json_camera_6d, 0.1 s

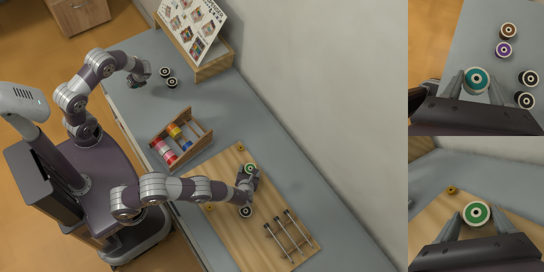R 210 158 1617, 23 -44 87, 96 26 -12, 69. L -335 -262 1704, -35 11 93, 79 -50 35, 55. Base. Camera 1548, 2 -43 -90
{"right": {"position": [0.210, 0.158, 1.617], "rotation": [0.175, -0.857, -0.484, 0.958, 0.262, -0.118], "gripper": 0.069}, "left": {"position": [-0.335, -0.262, 1.704], "rotation": [-0.500, -0.862, -0.085, 0.795, -0.495, 0.351], "gripper": 0.055}, "base": [0.000, 0.000, 0.000]}

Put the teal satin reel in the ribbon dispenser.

{"right": {"position": [0.210, 0.158, 1.617], "rotation": [0.176, -0.857, -0.485, 0.958, 0.263, -0.117], "gripper": 0.069}, "left": {"position": [-0.292, -0.225, 1.664], "rotation": [-0.557, -0.824, 0.104, 0.797, -0.494, 0.348], "gripper": 0.046}, "base": [0.000, 0.000, 0.000]}
